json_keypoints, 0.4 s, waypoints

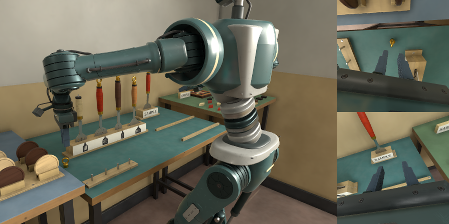R 474 -331 208, 87 -7 -50, -9 -100 0, 42. L 470 380 102, 0 0 -100, 96 -27 0, 24. Base. Camera -373 782 502, 62 -72 -30, -75 -66 4
{"right": {"points": [369.9, -322.1, 267.1, 476.5, -299.9, 207.7, 471.0, -362.1, 207.5]}, "left": {"points": [469.9, 380.0, 222.3, 491.0, 373.8, 102.3, 448.9, 385.7, 102.3]}, "base": [0.0, 0.0, 0.000]}

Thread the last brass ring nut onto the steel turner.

{"right": {"points": [370.0, -322.1, 267.0, 476.6, -299.9, 207.6, 471.1, -362.1, 207.4]}, "left": {"points": [467.9, 387.3, 148.4, 489.0, 379.4, 28.5, 448.2, 395.2, 28.3]}, "base": [0.0, 0.2, 0.000]}
